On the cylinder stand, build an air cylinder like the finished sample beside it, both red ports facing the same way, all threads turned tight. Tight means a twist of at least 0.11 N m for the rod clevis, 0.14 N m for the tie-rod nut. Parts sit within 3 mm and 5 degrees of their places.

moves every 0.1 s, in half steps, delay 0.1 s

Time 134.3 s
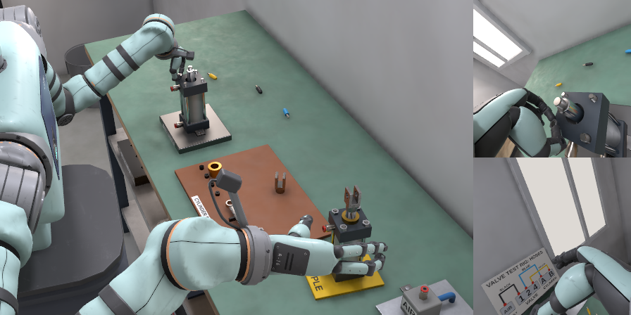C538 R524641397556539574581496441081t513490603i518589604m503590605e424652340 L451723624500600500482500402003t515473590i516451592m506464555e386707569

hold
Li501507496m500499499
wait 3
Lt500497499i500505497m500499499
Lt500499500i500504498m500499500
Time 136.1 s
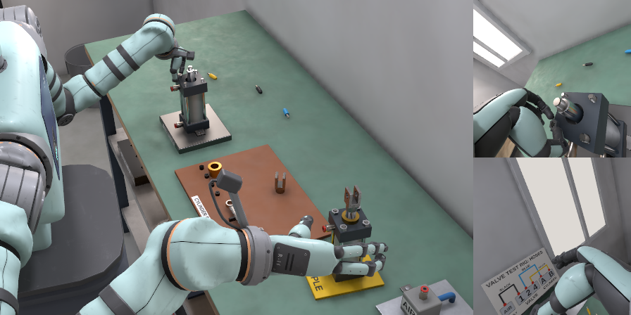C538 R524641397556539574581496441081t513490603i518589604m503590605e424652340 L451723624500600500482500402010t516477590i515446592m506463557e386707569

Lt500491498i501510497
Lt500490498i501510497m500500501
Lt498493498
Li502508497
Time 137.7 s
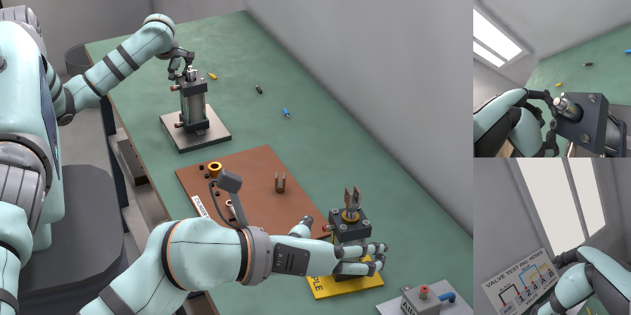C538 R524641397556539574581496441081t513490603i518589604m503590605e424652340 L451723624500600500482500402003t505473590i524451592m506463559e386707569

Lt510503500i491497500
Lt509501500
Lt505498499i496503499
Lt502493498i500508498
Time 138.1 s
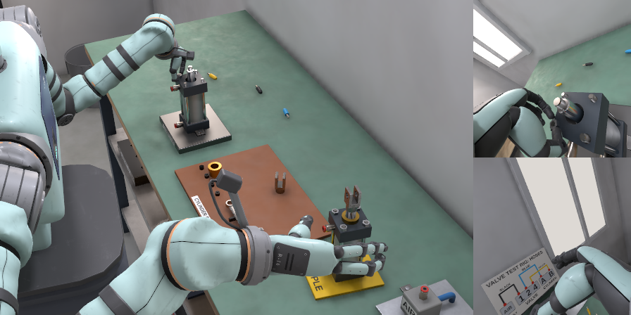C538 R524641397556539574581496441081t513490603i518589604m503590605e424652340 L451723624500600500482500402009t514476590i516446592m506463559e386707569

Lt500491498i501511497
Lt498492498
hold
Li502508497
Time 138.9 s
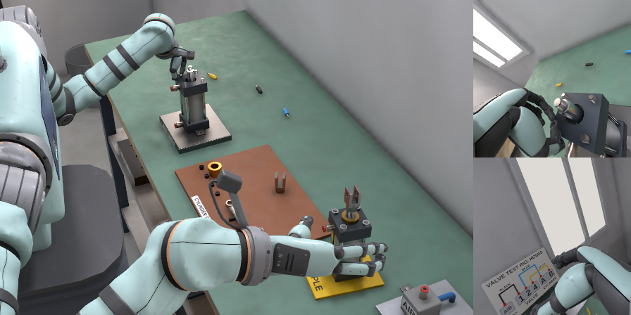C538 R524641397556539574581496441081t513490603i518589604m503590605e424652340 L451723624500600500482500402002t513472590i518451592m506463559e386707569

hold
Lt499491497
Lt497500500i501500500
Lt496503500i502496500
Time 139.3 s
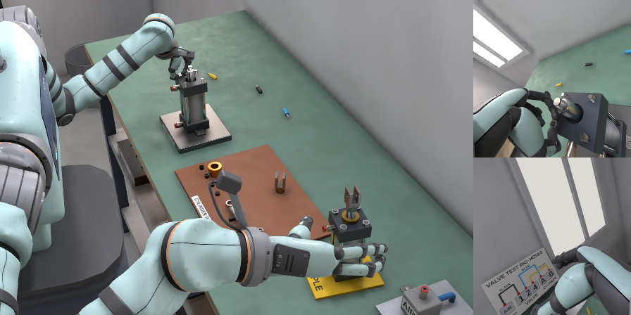C538 R524641397556539574581496441081t513490603i518589604m503590605e424652340 L451723624500600500482500402000t508471590i523454592m506463559e386707569

hold
Lt499503500i500495500
Lt505503500i496495500
Lt509503500i492496500
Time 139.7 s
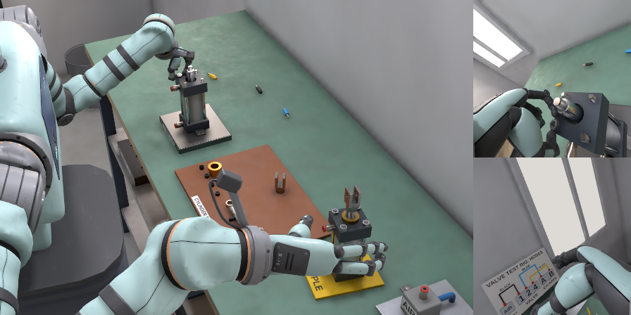C538 R524641397556539574581496441081t513490603i518589604m503590605e424652340 L451723624500600500482500402005t505474590i524450592m506463559e386707569

Lt510503500i492497500
Lt507500500i495501500
Lt503495499i499507499
Lt501491498i501511497
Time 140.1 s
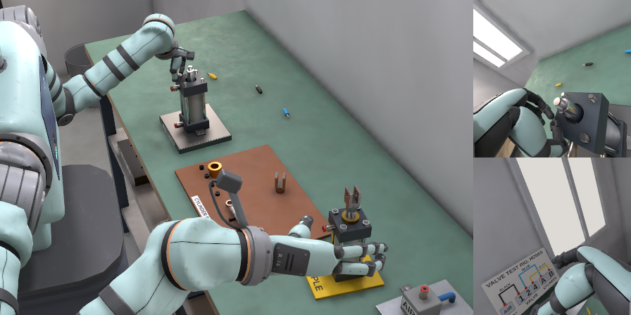C538 R524641397556539574581496441081t513490603i518589604m503590605e424652340 L451723624500600500482500402008t516476590i515447592m506463559e386707569

Lt498491498i501510497
Lt498493498
hold
Lt498493497i502508496
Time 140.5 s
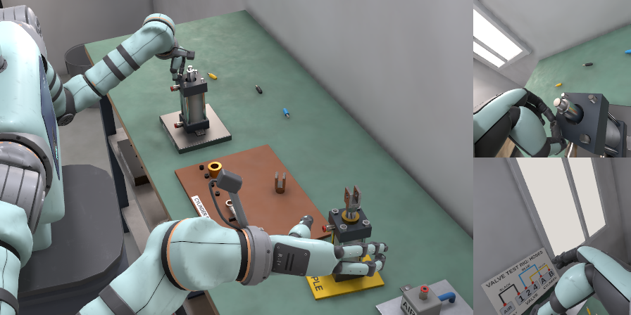C538 R524641397556539574581496441081t513490603i518589604m503590605e424652340 L451723624500600500482500402003t515473590i515451592m506463559e386707569

Lt498492497
Lt498492497i503508496
Lt498492497
Lt499491497i501509496
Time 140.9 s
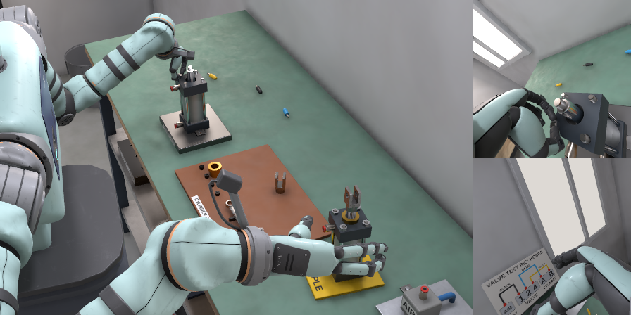C538 R524641397556539574581496441081t513490603i518589604m503590605e424652340 L451723624500600500482500402002t512472590i519452592m506463559e386707569

Lt499491497
Lt497499500i502501500
Lt496501500i502498500
Lt496503500i503496500
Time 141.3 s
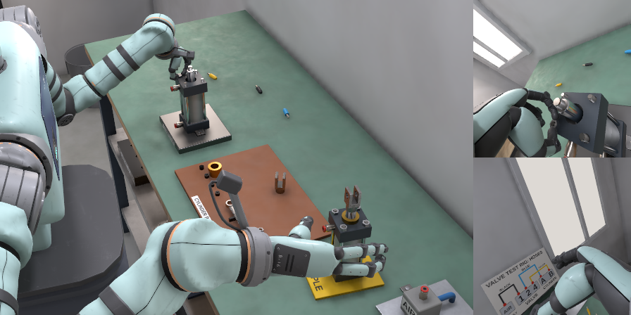C538 R524641397556539574581496441081t513490603i518589604m503590605e424652340 L451723624500600500482500402000t508471590i522454592m506463559e386707569

Lt498503500i502496500
Lt503504500i498495500
Lt508503500i493495500
Lt510503500i490497500
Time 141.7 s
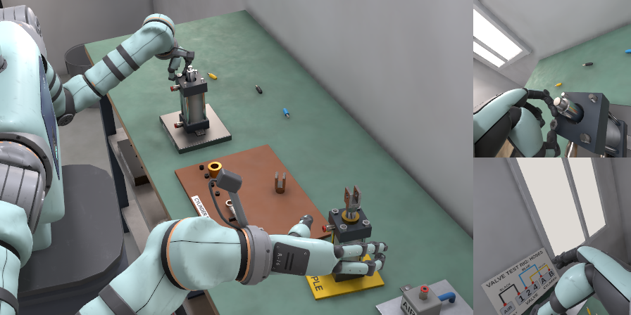C538 R524641397556539574581496441081t513490603i518589604m503590605e424652340 L451723624500600500482500402006t507474590i523448592m506463559e386707569

Lt508501499i493500499
Lt504497499i497505499
Lt501493498i500509497
Lt500490498i501510497
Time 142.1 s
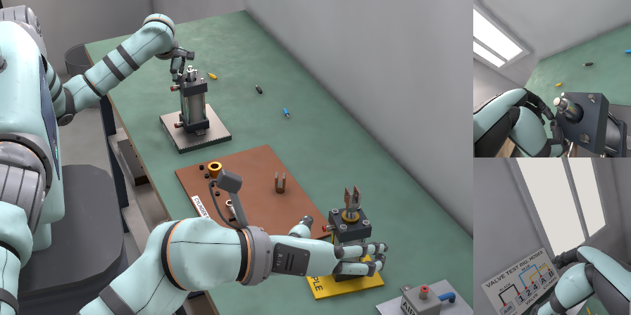C538 R524641397556539574581496441081t513490603i518589604m503590605e424652340 L451723624500600500482500402006t516475590i515449591m506463559e386707569

Lt498493498
Lt498493498i501508497
Lt498493497i502508496
Lt498492497
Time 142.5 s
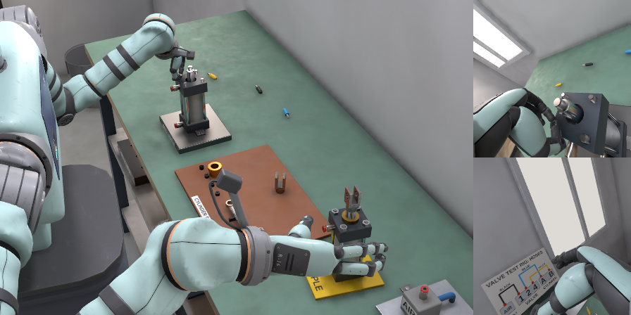C538 R524641397556539574581496441081t513490603i518589604m503590605e424652340 L451723624500600500482500402003t514472590i515451592m506463559e386707569

hold
Lt498492497i502508497
Lt499491497
Lt499491497i502509497
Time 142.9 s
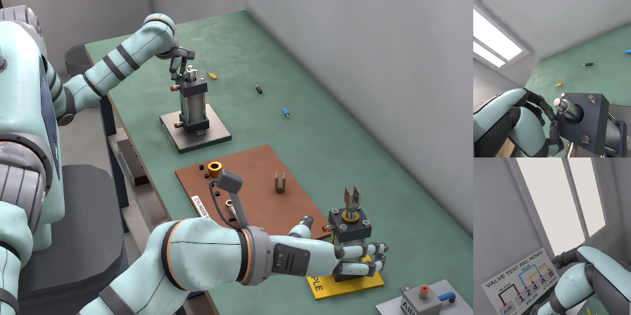C538 R524641397556539574581496441081t513490603i518589604m503590605e424652340 L451723624500600500482500402002t511472590i518451592m506463559e386707569

Li500509496
Lt496500500i504501499
Lt495503500i503497500
Li503496500
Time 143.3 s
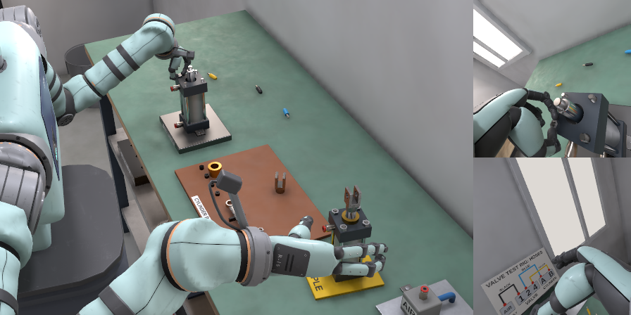C538 R524641397556539574581496441081t513490603i518589604m503590605e424652340 L451723624500600500482500402000t507471590i523454592m506463559e386707569

Lt501504500i500495500
Lt506503500i494495500
Lt510503500i491496500
Lt509502500i492498500
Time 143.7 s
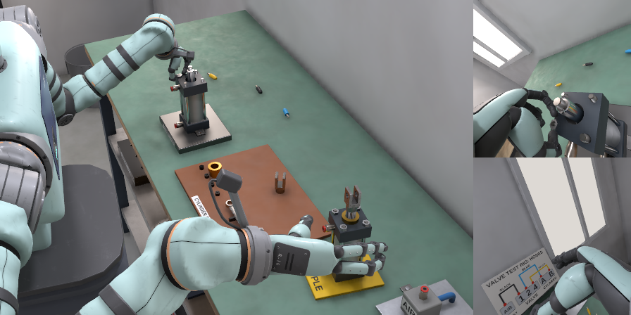C538 R524641397556539574581496441081t513490603i518589604m503590605e424652340 L451723624500600500482500402006t507475590i523448592m506463559e386707569

Lt506499499i496503499
Lt502494498i499508498
Lt500491497i501511497
Lt498492498
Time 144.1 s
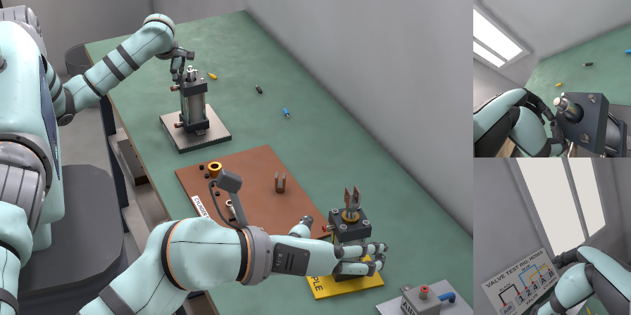C538 R524641397556539574581496441081t513490603i518589604m503590605e424652340 L451723624500600500482500402006t516474590i515449591m506463559e386707569

hold
Lt498492497i502508496
hold
Lt499492497
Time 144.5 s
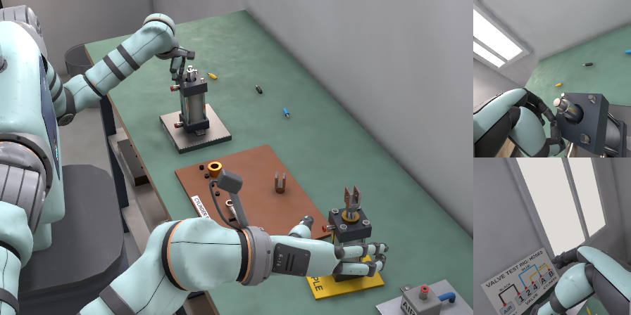C538 R524641397556539574581496441081t513490603i518589604m503590605e424652340 L451723624500600500482500402003t513473590i516451592m506463559e386707569

Lt499492497i502508496
Lt499491497
Lt499491497i502509496
hold
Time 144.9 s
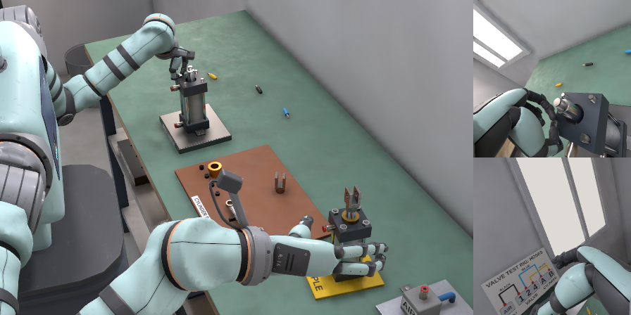C538 R524641397556539574581496441081t513490603i518589604m503590605e424652340 L451723624500600500482500402002t511472590i519452592m506463559e386707569

Lt496499500i502501500
Lt496502500i502498500
Lt496503500i502496500
Lt499504500i501496500
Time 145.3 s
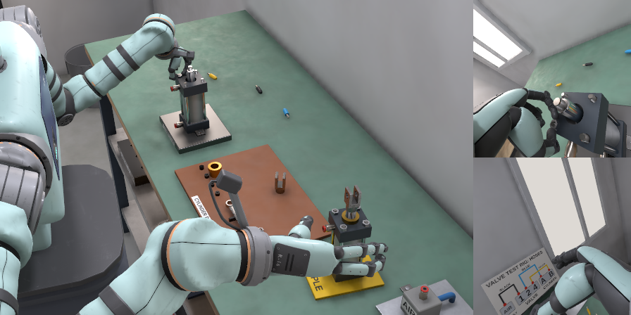C538 R524641397556539574581496441081t513490603i518589604m503590605e424652340 L451723624500600500482500402000t507471590i523453592m506463559e386707569

Lt504504500i497495500
Lt509503500i493495500
Lt510502500i491497500
Lt507500500i494500500
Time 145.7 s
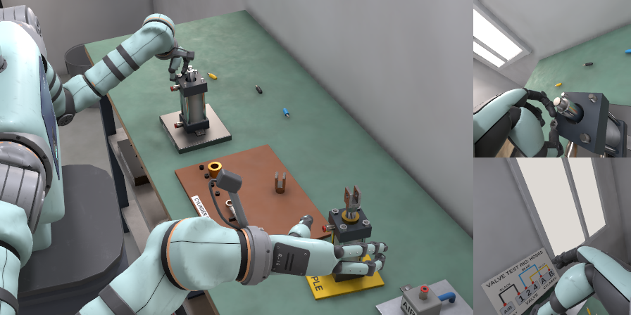C538 R524641397556539574581496441081t513490603i518589604m503590605e424652340 L451723624500600500482500402008t511475590i519447592m506463559e386707569

Lt503496499i497506499
Lt501492498i501510498
Lt500491497i501510497
Lt499493498
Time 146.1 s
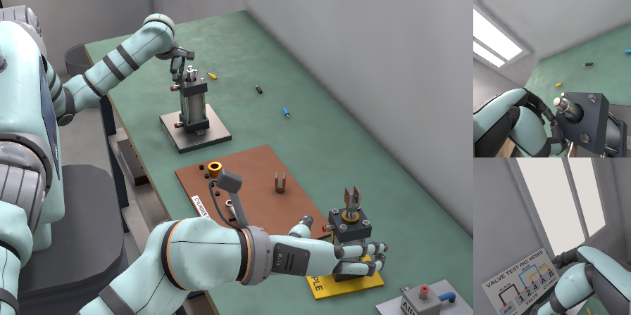C538 R524641397556539574581496441081t513490603i518589604m503590605e424652340 L451723624500600500482500402004t516474590i515450591m506463559e386707569

Lt498492497i501508496
Li502508496
Lt498492497
Li503509496
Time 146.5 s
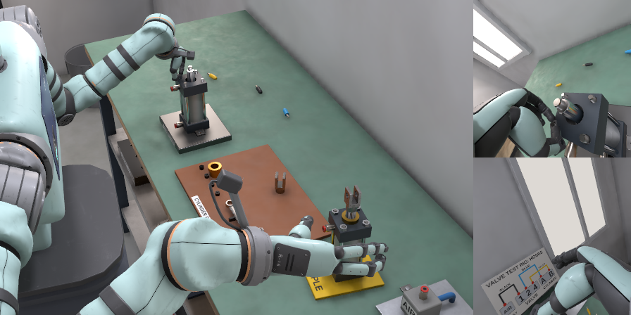C538 R524641397556539574581496441081t513490603i518589604m503590605e424652340 L451723624500600500482500402003t513473591i516451592m506463559e386707569

Lt499491497
Lt499491497
Li500508496
Lt500491497
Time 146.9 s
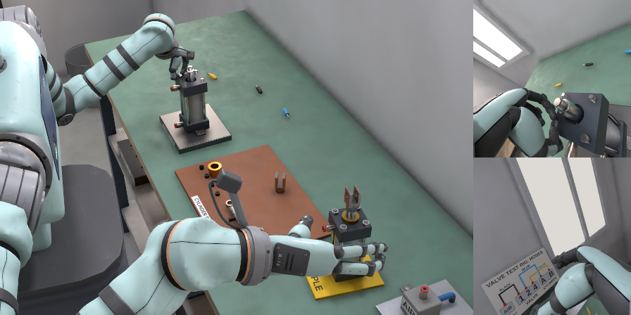C538 R524641397556539574581496441081t513490603i518589604m503590605e424652340 L451723624500600500482500402002t511472591i520452592m506463559e386707569

Lt496501500i504500500
Lt495503500i504497500
hold
Lt501504500i498495500
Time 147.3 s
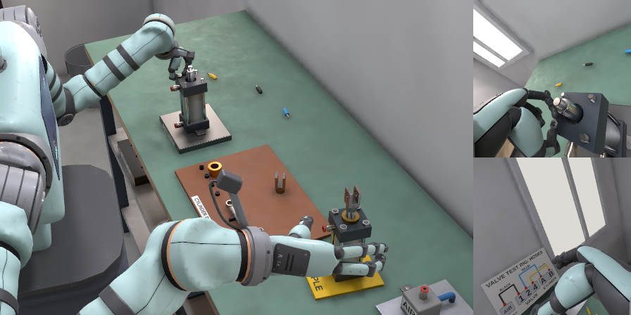C538 R524641397556539574581496441081t513490603i518589604m503590605e424652340 L451723624500600500482500402002t506472591i524452592m506463559e386707569

Lt507503500i494495500
Lt510503500i490496500
Lt509501500i493499500
Lt505498499i496504499
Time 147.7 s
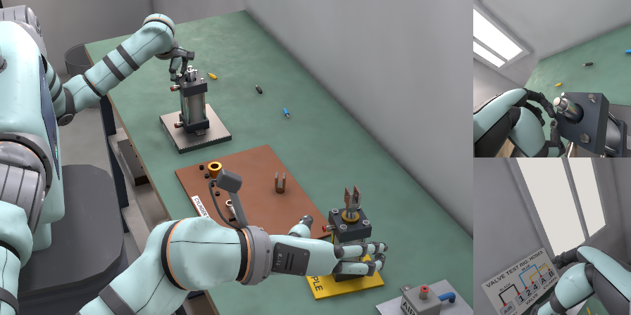C538 R524641397556539574581496441081t513490603i518589604m503590605e424652340 L451723624500600500482500402009t513476591i517446592m506463559e386707569

Lt502493498i500508498
Lt500491497i501511497
Lt498492497
hold
Lt498492497i502508496
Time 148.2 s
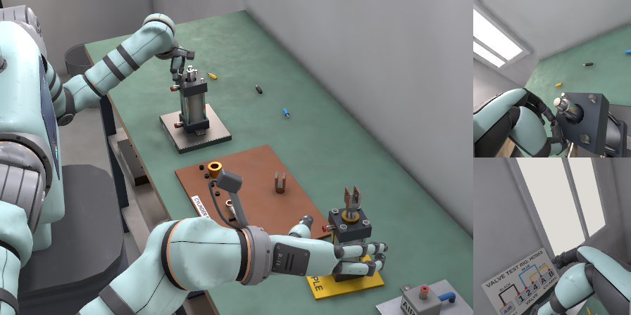C538 R524641397556539574581496441081t513490603i518589604m503590605e424652340 L451723624500600500482500402004t516473590i515450592m506463559e386707569

Lt498492497
Lt498491497i503509496
Lt497491497
hold
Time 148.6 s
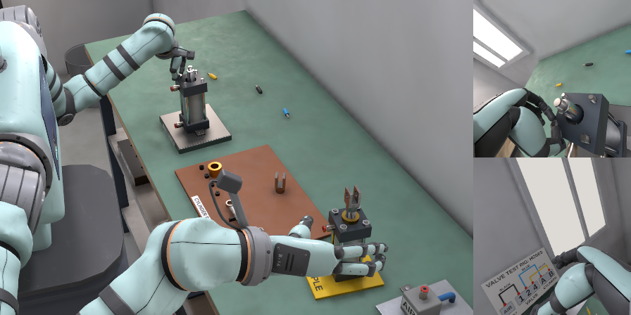C538 R524641397556539574581496441081t513490603i518589604m503590605e424652340 L451723624500600500482500402004t513473591i517451592m506463559e386707569

Lt498491497i500509496
Lt499491497
Lt496499499i503501499
Lt494502499i503498499
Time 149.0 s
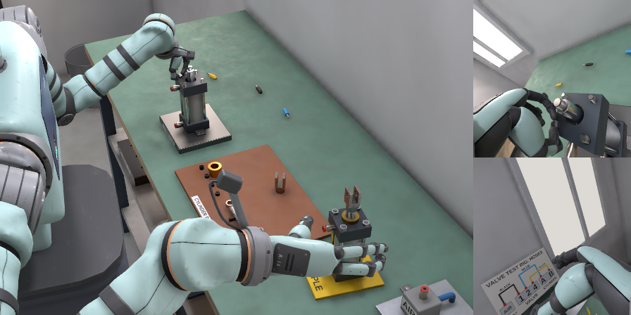C538 R524641397556539574581496441081t513490603i518589604m503590605e424652340 L451723624500600500482500402002t510472591i520452592m506463559e386707569

Lt495503500i504497500
Lt499503500i501496500
Lt505503500i496495500
Lt509503500i491496500
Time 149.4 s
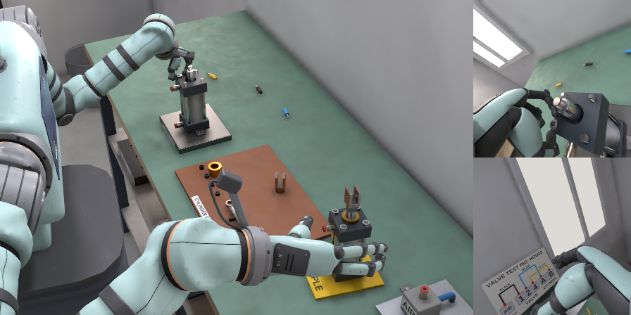C538 R524641397556539574581496441081t513490603i518589604m503590605e424652340 L451723624500600500482500402004t505473590i524450592m506463559e386707569

Lt510503500i492497500
Lt507500500i495502500
Lt503495499i499507499
Lt501491497i501510497
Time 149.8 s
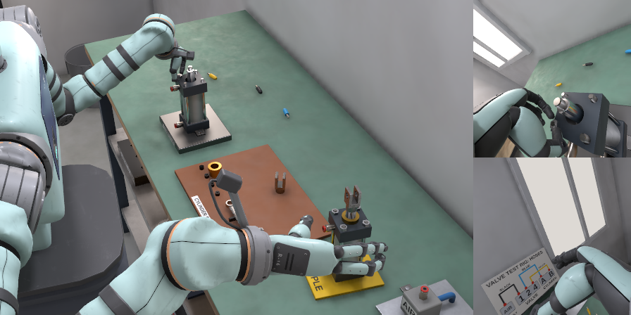C538 R524641397556539574581496441081t513490603i518589604m503590605e424652340 L451723624500600500482500402009t515476590i516447592m506463559e386707569

Lt498491498i501510497
Lt498493498
hold
Lt498493497i502508496
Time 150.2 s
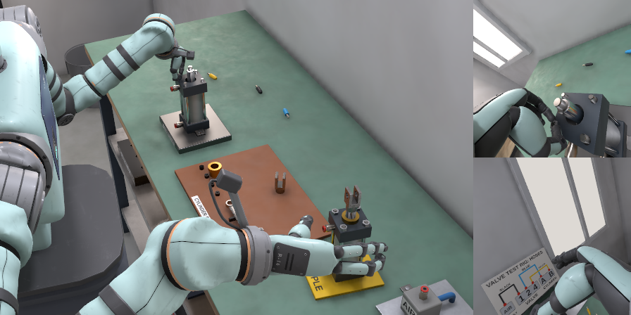C538 R524641397556539574581496441081t513490603i518589604m503590605e424652340 L451723624500600500482500402003t515473590i515451592m506463559e386707569

Lt498493497
Lt497492497i503509496
hold
Lt498491497
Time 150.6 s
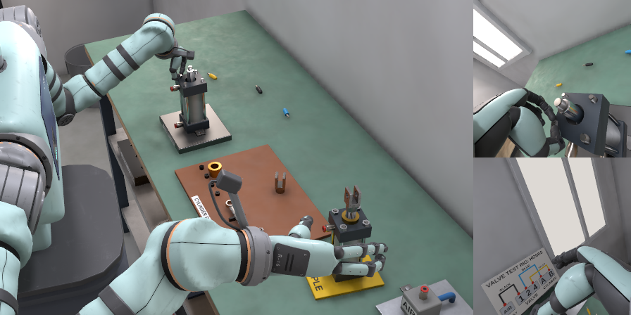C538 R524641397556539574581496441081t513490603i518589604m503590605e424652340 L451722624500600500482500402002t513472590i517451593m506463559e386707569

Lt498491497i500509495
Lt495499500i503502499
L499502502500500500500t494501500i504500499
Lt494503500i503496500
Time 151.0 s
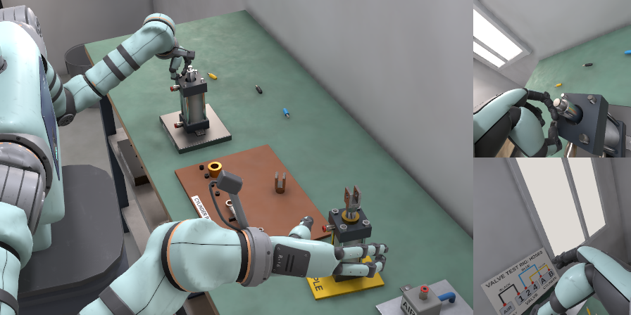C538 R524641397556539574581496441081t513490603i518589604m503590605e424652340 L452722624500600500482500402000t509470590i522454592m506463559e386707569

Lt498504500i502495500
Lt503504500i498495500
Lt508503500i493495500
Lt510503500i491497500
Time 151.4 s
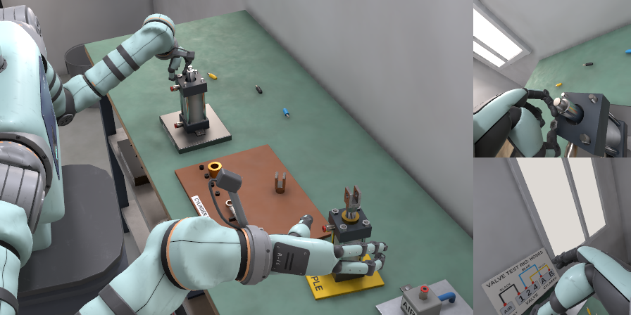C538 R524641397556539574581496441081t513490603i518589604m503590605e424652340 L451723624500600500483500402006t507475590i523449592m506463559e386707569

Lt507501500i493500500
Lt504497499i497505499
Lt501492498i500509498
Lt500490498i501510497
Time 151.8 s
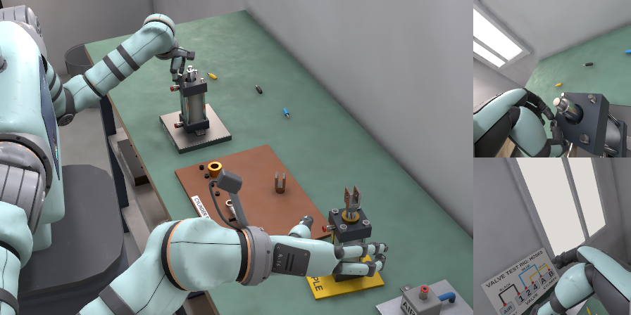C538 R524641397556539574581496441081t513490603i518589604m503590605e424652340 L451723624500600500482500402006t516475590i515449591m506463559e386707569

Lt498493498
hold
Lt498493497i502508496
hold
Lt498493498i503509496
